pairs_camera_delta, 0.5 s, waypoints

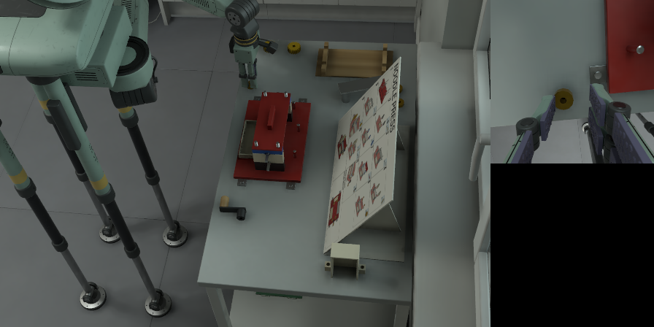R 18 -248 2058, 10 59 80, -26 79 -55, 36. Base. Camera 1560, -11 -59 -80

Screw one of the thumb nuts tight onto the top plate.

position x=-2 y=-2 z=+22 rotation rx=-0.5 ry=-3.1 rz=-5.1 | base forward=+0 left=+0 turn_left=+0.0
